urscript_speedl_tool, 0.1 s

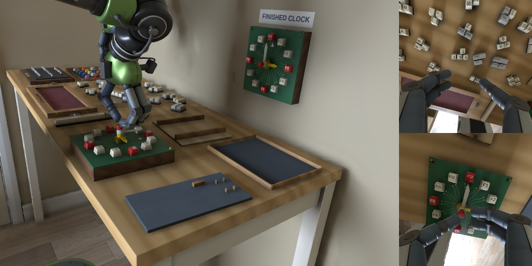R -148 233 618, -2 100 2, 80 2 -60, 16, tips 0 -17 129, 12 16 130, -12 16 131. L -268 174 1045, 1 100 0, 77 -1 -64, 50, tips 0 34 145, 12 -34 146, -12 -33 147. Base. Camera 1129, 2 37 93, 100 -6 0

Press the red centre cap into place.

speedl(in_tool([0.000, 0.000, 0.000, 0.00, 0.00, 0.00]), a=5) # right
rq_move(222) # right
set_thumb([0.000, 0.000, 0.000]) # right
set_index([0.000, 0.000, 0.000]) # right
set_middle([0.000, 0.000, 0.000]) # right
speedl(in_tool([0.000, 0.000, 0.000, 0.00, 0.00, 0.00]), a=5) # left
rq_move(154) # left
set_thumb([0.000, 0.000, 0.000]) # left
set_index([0.000, 0.000, 0.000]) # left
set_middle([0.000, 0.000, 0.000]) # left
set_base([0.000, 0.000, 0.00])
